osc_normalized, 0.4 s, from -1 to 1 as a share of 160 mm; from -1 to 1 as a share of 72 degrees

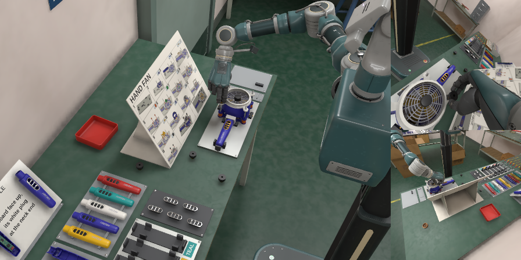R 471 -316 857, 0 0 -100, -17 99 0, 18, tips 15 31 124, 24 64 125, 6 64 125, -10 40 64, -21 39 57. Base. Camera 183 906 1963, 21 -66 -72, -94 -35 5

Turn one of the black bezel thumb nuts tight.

[0.000, -0.003, 0.001, -0.004, -0.002, -0.283, 0.93, -0.003, 0.009, -0.001, 0.001, -0.008, -0.003, 0.000, 0.000, 0.000, 0.001, 0.001, -0.028, -0.003, 0.004, -0.021, 0.000, 0.000, 0.000]
